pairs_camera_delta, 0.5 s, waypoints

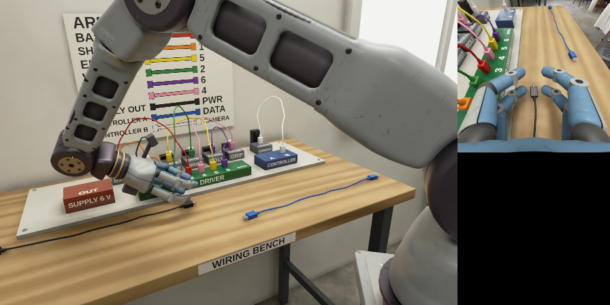R -105 83 738, 80 34 50, 42 29 -86, 26, tips 18 -21 147, 18 21 147, -18 21 147, -18 -20 147. Camera 376, -4 -94 -34

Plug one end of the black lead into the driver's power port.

position x=+0 y=+17 z=+6 rotation rx=+0.1 ry=-2.7 rz=-0.8 grip=-7 thumb thumb_x=+0 thumb_y=+3 thumb_z=-1 index index_x=+0 index_y=-6 index_z=-2 middle middle_x=+0 middle_y=-6 middle_z=-2 ring ring_x=+0 ring_y=+7 ring_z=-3
